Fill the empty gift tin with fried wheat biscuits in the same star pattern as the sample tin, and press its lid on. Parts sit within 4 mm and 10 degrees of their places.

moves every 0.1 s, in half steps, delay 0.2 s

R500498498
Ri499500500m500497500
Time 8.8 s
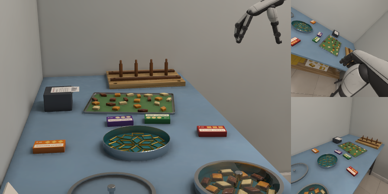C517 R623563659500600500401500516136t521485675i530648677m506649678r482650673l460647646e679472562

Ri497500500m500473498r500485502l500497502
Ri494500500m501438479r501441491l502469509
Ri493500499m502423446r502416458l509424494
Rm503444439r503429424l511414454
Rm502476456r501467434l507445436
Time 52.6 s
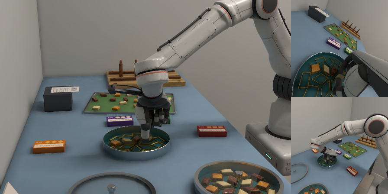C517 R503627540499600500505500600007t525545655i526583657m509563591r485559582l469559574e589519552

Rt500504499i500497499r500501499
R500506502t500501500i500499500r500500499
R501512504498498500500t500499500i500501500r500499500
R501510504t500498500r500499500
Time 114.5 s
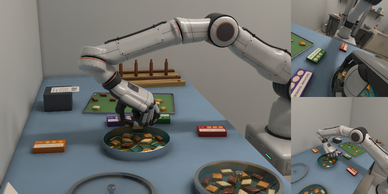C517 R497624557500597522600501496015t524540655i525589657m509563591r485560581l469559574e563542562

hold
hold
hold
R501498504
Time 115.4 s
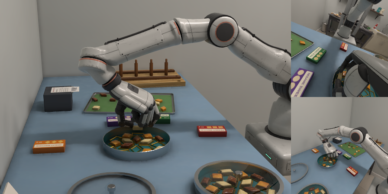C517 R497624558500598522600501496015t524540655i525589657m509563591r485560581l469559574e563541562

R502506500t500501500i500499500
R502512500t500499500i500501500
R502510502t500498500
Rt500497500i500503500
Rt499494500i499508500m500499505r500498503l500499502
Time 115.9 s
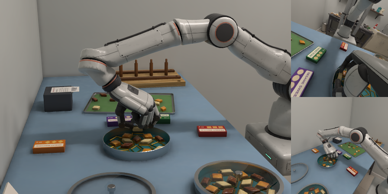C517 R497626558500598522600501496015t524540655i525589658m509563591r485560581l469559574e562542562

R502496502t500497499i499507499m500499508r500498506l500499505
R502488502m500499510r500499505l500498505
R503476503498500500500t500501500m500500508r500500503
R503460516496506501500m500500506r500500503l501500502
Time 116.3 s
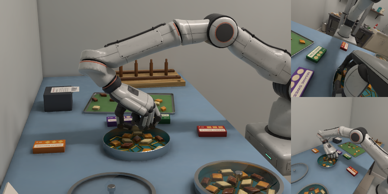C517 R497626558500598522600501496023t524535655i524597657m509562598r485558586l469557577e563541562

R507450533496514501500t500503500i500498500r500499507l501499506
R513452559494518501500t500504499i500498499m500500501r500499505l501499505
R520462582494518501500t500502500i500498500m499500501r500499504l501499504
R523476597494518499500t500501500i500499500m499500500r500500501l501500500
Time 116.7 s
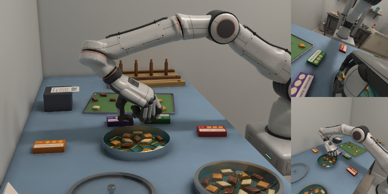C517 R498619561500598520600502491022t524536655i524597656m509562605r486558590l469556581e564538565

R524486601496518499500t500502499i500497499m500500496r500501496l501501497
R524494603496518501500t500499500i500499500m500500501r500501500l501500500
R525498605496518501500r500500501l500500501
R524500601496518501500i500501501m500500503
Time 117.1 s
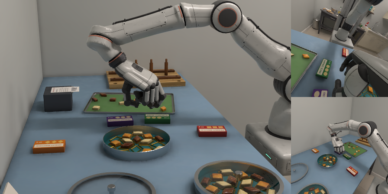C517 R503613583502599515597502476017t524540654i524594656m509562603r486558591l470556583e570530579

R524500603496518501500
R524498601496518501500
R524498601496518501500
R524498601496518501500
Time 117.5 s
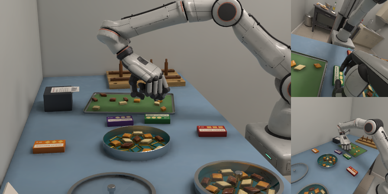C517 R508613605502599510593502463019t524538655i524595657m509562606r486557593l469556584e573528590

R526500603497518503500
R526504601498516502500
R524508601498516502500
R522520593497518503500
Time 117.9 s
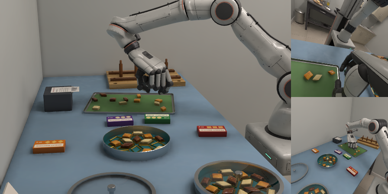C517 R513613627502600506587501450019t524538655i524595657m509562606r486557593l469556584e575529601

R522534583497518503500
R517544560498516502500
R510548535499516504500
R505538513499514504500
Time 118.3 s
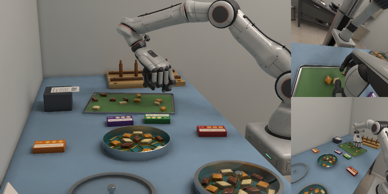C517 R517619646501600502579501439019t524538655i524595657m509562606r486557593l469556584e575535612

R503522503500508502500
R502508500500502502500
hold
hold
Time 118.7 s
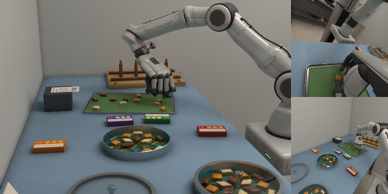C517 R518627649500600501574501433019t524538655i524595657m509562606r486557593l469556584e575536614

hold
hold
R502498498
R501498496
hold
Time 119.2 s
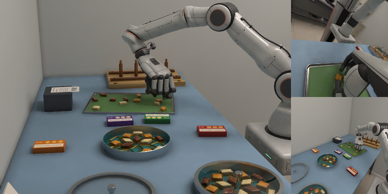C517 R518627649499600501574501433019t524538655i524595657m509562606r486557593l469556584e575536614

hold
R502498498
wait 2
R502506500500502500500
R502516500t501504500i500497500
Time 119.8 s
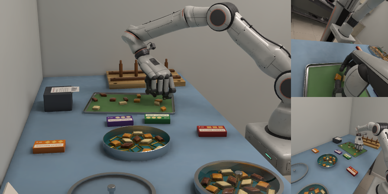C517 R518627649499600501574501433019t524538655i524595657m509562606r486557593l469556584e575536614

R502516500t501506500i501495500
R502510498i500495500
Rt500503500i500495500
Ri500495500
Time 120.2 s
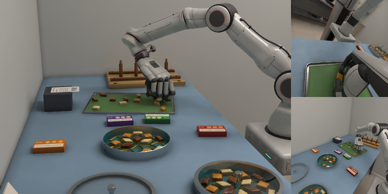C517 R518630649500600501574501432012t525543655i525591657m509562606r486557593l469556584e575537615

Rt500501500i501495500
R502498500t500502500i501494500
Rt500503500i501494500
Rt500500499i500498499
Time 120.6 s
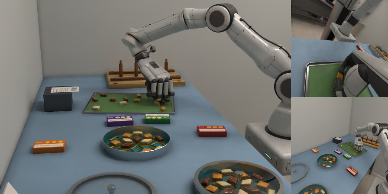C517 R518630649499600501574501432008t525544655i525586657m509562606r486557593l469556584e575537615

R502498500t500503498i500497497m500500497r500500497l501500498
R502488498m500499495r500500496l501501496
R501474496t501506498i501496498r500500496
R502456489500490500500m500500495r500500496l501501496
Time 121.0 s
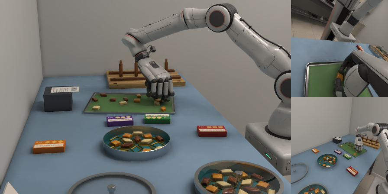C517 R518629649500600501574501432009t524544655i525585656m509562603r486557591l470556582e575537615

R502444479500480498500m500500495r500500496l501501497
R498436455499474496500r500501496l500501497
R498440433499470496500m500500496r500501496l500501497
R497456413499468496500
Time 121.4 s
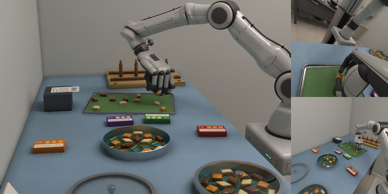C517 R518618644500600500581500442008t525544655i526585657m509561597r486557586l470557578e576533610

R499474400499466494500m500501497r500501497l500501497
R498488396499466494500
R497496394499468496500m500502498r499502498
R497498394497468497500
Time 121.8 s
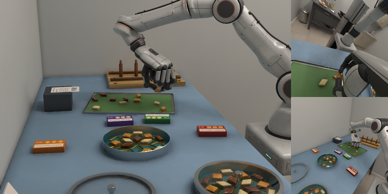C517 R517612624502600500593498464008t525544655i526585657m509562593r486559582l469559574e577526598

R499498394497468497500
R498498398499468496500
R497498394499468496500
R497498394499468496500
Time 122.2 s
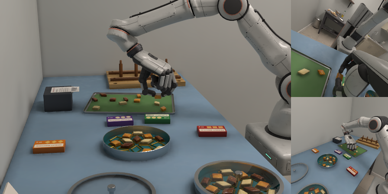C517 R516612601504600501599496488009t525544655i526585657m509563592r485560582l469559574e578523586

R497500394499468496500
R498500396499468496500
R498500396497468497500
R496498398499468496500
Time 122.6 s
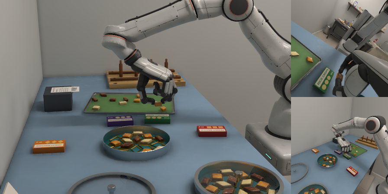C517 R515612578507600503599493512009t525544655i526585657m509563592r485560582l469559574e577523574

R496498397499468496500
R498504396500470498500
R498508398500468498500
R498522404500468498500
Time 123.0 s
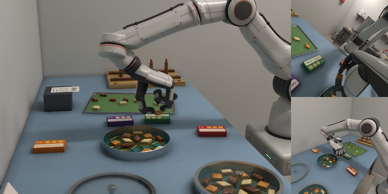C517 R514612556509599505593490536009t525544655i526585657m509563592r485560582l469559574e576526562

R498536416500468498500
R499546441500470498500
R499548466500474498500
R499538488500482500500
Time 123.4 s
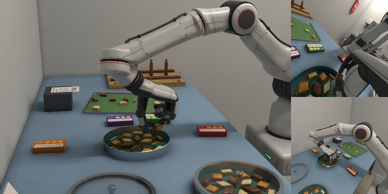C517 R514618539510599508583487554009t525544655i526585657m509563592r485560582l469559574e574531553

R502522498498490500500
R500508502
hold
hold
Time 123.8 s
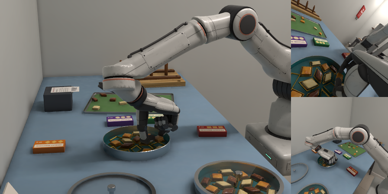C517 R513626536510599510576486564009t525544655i526585657m509563592r485560582l469559574e573534548

hold
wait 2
R501498506
R502498508
hold
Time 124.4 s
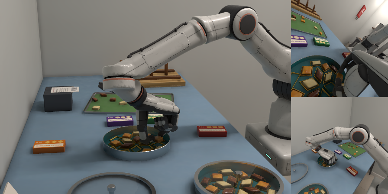C517 R513626536510599509576487564009t525544655i526585657m509563592r485560582l469559574e573534548

hold
R502506502500496502500i500496499m500500499
R502512502500494502500t500502499i500498499
R502510500t500499500i500500499m500500501
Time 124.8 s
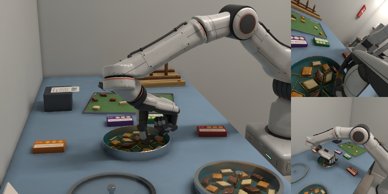C517 R513626537509599509575487565009t525544655i526585657m509563592r485560582l469559574e574533548

Ri500501500m500500501
Rt500498500i500502500
R502498502t500497500i500503501
R503488503t500495500i500505500
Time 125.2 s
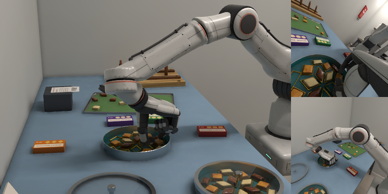C517 R513628536509599510574487566010t525543655i525586657m509563592r485560582l469559574e574534548

R501476506t500497500i499509500m500499506r500498504l500499502
R501458514498498502500t500499500i499506500m500499508r501496505l501496505
R502446528498494502500i499502500m500499510r500498508l501497505
R504444554498494502500m500499507r500500506l501499503
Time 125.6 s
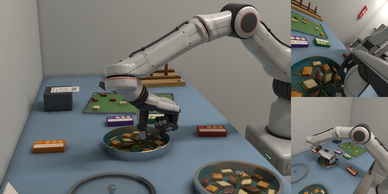C517 R513624537508599510574487566017t525539655i525593657m509563596r486558584l469558575e574533548

R502452577498494500500r500501505l501500502
R502468596498494500500m500500502r500500503l501500502
R504482603498496502500r500500503l500500502
R504494605498496502500l500500503
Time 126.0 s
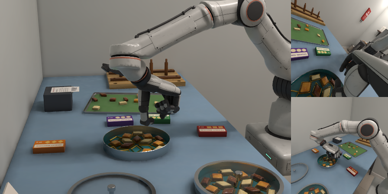C517 R513614550506599508571490570016t525540655i524593657m509561604r486557591l470556580e580525554

R503498608500494502500m500500501
R503500608500494502500l501500503
R503498608500494502500
R503498608500494502500
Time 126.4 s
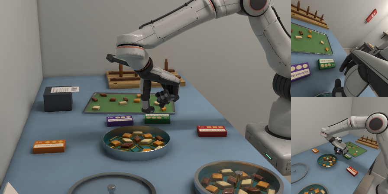C517 R514613575504600506568493573016t525540655i524593657m509561605r486557594l470555584e587517566

R503498606500496502500
R503500606500496502500
R503500608500494502500
R505498607498494502500
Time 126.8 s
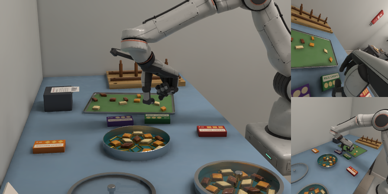C517 R514612595502600505566495575016t525540655i524593657m509561605r486557594l470555585e590514572

R504498605498494502500
R503504608500494502500
R503510606500494502500
R503524598500494502500
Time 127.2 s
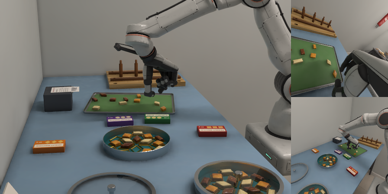C517 R515613621501600502562497579016t525540655i524593657m509561605r486557594l470555585e593512581

R502538585501494504500
R503548561501496504500
R504550536500496502500
R501540516500494502500
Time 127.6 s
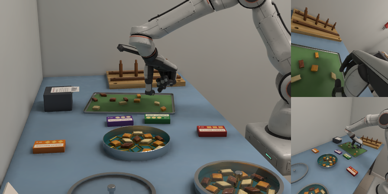C517 R515620639499600501558500581016t525540655i524593657m509561605r486557594l470555585e592514587

R501526504499494504500
hold
hold
hold
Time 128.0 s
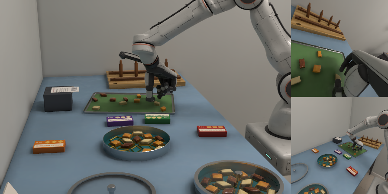C517 R515626641498600500555501583016t525540655i524593657m509561605r486557594l470555585e591514588

R502500500
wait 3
R502500498
hold
hold
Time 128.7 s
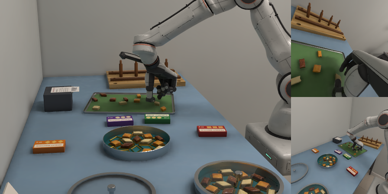C517 R515627641498600500556501583016t525540655i524593657m509561605r486557594l470555585e591514588

R502498500
hold
R502504500
R502512500500498498500
R502516500t500505500i501495500
R500512500
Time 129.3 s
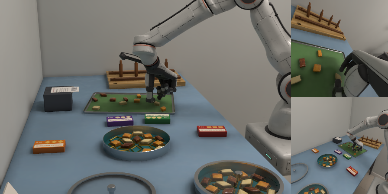C517 R515628640498600500555501583016t525540655i524593657m509561605r486557594l470555585e590515588

R502506500i501495500
R502502500t499502500i500495500
Rt500502500i500495500
Rt500502500i500495500
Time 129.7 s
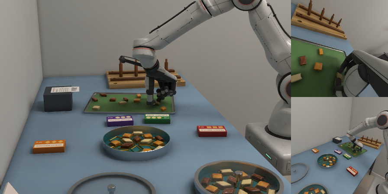C517 R515630640499600500555501584009t525544655i525588657m509561605r486557594l470555585e589515589

Rt500503500i501495500
Rt500500499i500498499l500500499
Rt500502498i500497497m500500496r500500497l500500497
R502494500i500497497m500499495r500500496l501500496
